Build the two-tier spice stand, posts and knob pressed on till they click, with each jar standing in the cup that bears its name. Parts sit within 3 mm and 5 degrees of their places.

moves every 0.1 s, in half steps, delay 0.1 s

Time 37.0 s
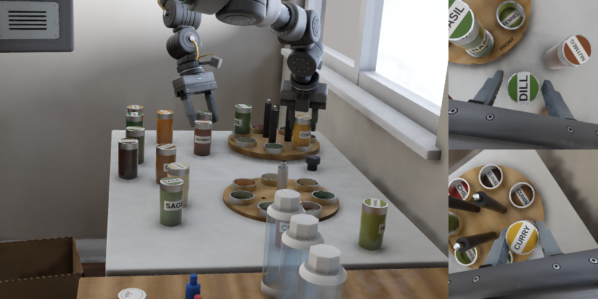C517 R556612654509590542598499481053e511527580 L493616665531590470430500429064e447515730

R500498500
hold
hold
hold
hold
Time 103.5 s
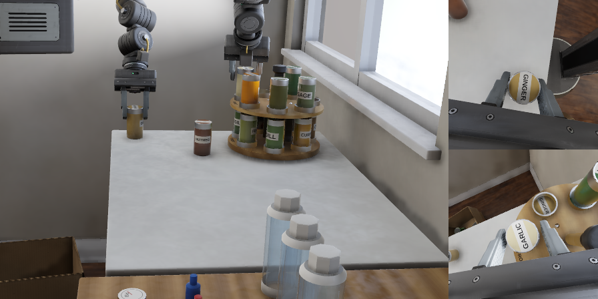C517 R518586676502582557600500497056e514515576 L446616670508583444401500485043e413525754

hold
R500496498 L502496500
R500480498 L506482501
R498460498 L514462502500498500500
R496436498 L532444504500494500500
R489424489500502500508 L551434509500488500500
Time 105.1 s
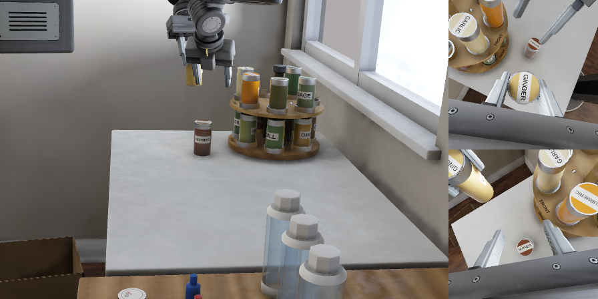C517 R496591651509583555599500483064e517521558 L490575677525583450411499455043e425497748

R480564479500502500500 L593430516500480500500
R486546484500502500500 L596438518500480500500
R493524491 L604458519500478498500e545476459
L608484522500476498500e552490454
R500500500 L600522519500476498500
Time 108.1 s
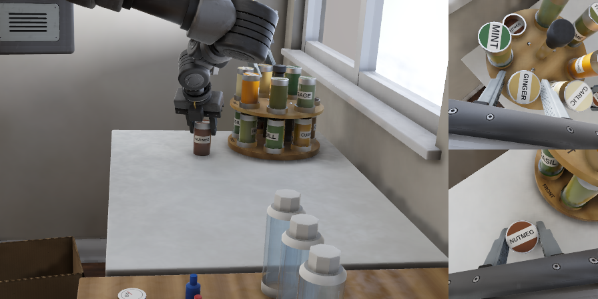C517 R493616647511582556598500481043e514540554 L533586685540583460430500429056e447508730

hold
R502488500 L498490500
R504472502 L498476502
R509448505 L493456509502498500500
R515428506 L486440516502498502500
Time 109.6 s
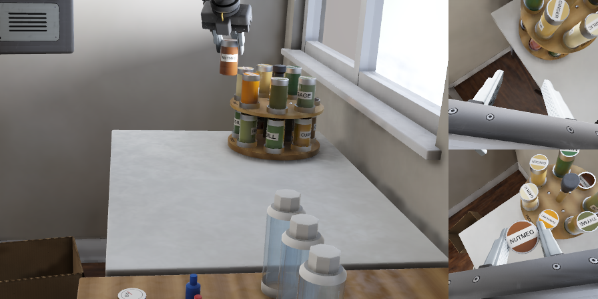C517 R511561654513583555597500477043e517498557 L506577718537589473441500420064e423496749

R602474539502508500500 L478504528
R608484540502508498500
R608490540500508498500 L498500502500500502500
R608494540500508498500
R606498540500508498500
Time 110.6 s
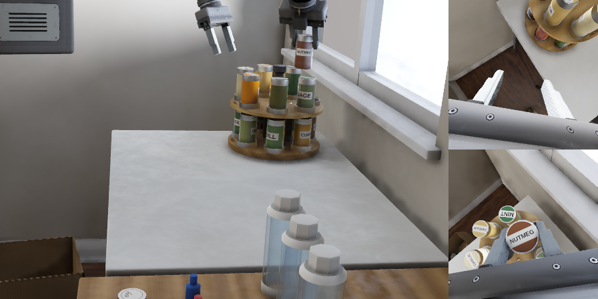C517 R557567672518583553594500467043e511503583 L504578722535590475442500419064e420496750

R527580507
R517564506
R510540503
R504518502
hold
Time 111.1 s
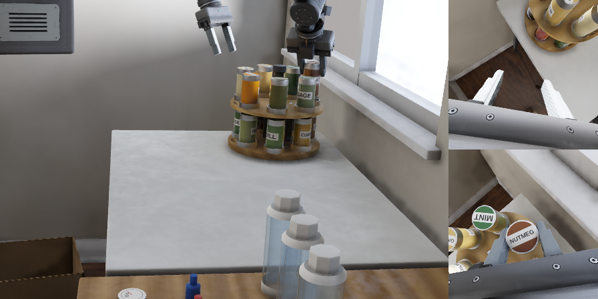C517 R562580673519583553594500466043e509513589 L504578722535590475442500419064e420496750

hold
hold
hold
R500506500
R500512500
R498522500
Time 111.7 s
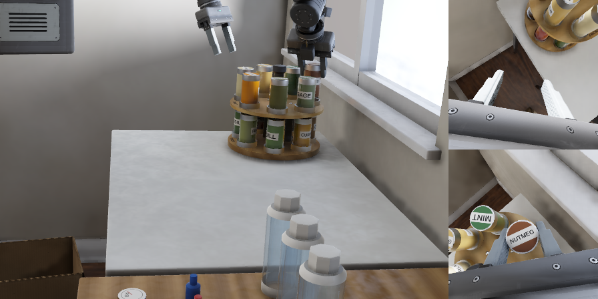C517 R562581673520583553594500466043e509513589 L504578722535590475442500419064e420496750

R498526500
R498524500
R500516500500500500513
hold
hold
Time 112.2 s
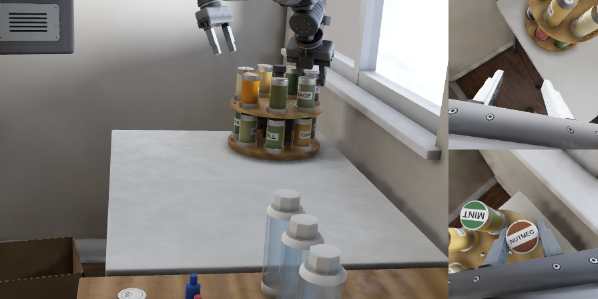C517 R562586673519583553594500466056e508516590 L504578722535590475442500419064e420496750

hold
R500498500
R500482498
R499464494
R497444479
R491440461498498502508
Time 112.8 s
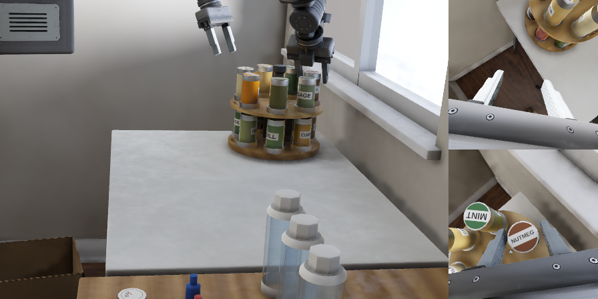C517 R562582673520583553594500466056e510512587 L504578722535590475442500419064e420496750

R489452430496494501500
R484476405494492503500
R482494391494492503500
R480500389494492503500e522482388
R480504391494492503500e514482391
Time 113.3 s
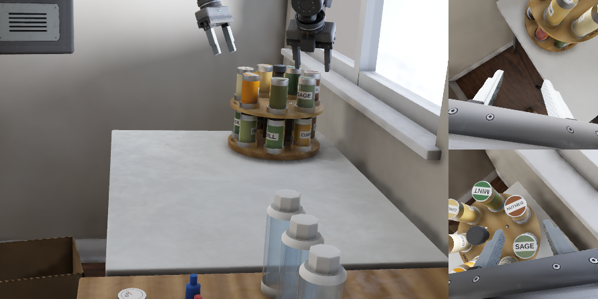C517 R558574653516585550595500470064e517505562 L504578722535590475442500419064e420496750

R480510391494492503500e509492400
R479530395492492503500e504506404
R482542401494492503500
R482558403494494503500
R484556407494494503500
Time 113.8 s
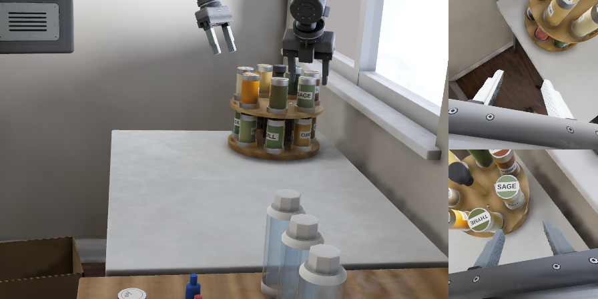C517 R553580627512588546597500476064e518507538 L504578722535590475442500419064e420496750

R485556413494494501500
R485548426496494501500
R489538440496496501500
R493526459
R497514477498498500500
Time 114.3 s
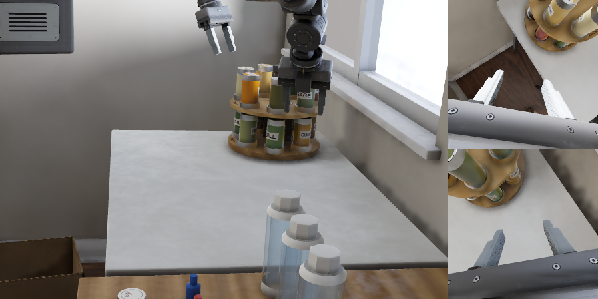C517 R550591608509590543598500480064e516512525 L504578722535590475442500419064e420496750

hold
hold
hold
hold
hold
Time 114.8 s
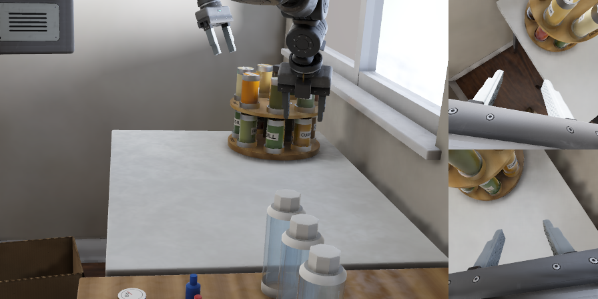C517 R550593606509590543598500481064e515512525 L504578722535590475442500419064e420496750

hold
hold
hold
hold
hold
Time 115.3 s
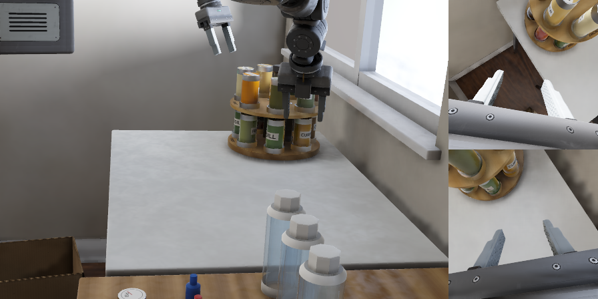C517 R550593606509590543598500481064e515512525 L504578722535590475442500419064e420496750

done
